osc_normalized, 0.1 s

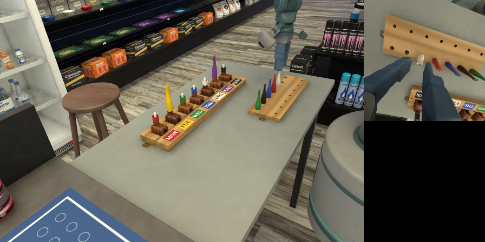R 537 -267 110, 0 1 -100, -29 96 1, 31. Base. Camera -75 642 559, 69 -47 -55, -60 -80 -8

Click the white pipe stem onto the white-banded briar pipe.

[0.001, -0.004, -0.074, 0.000, 0.000, 0.000, 0.32, 0.000, 0.000, 0.000]
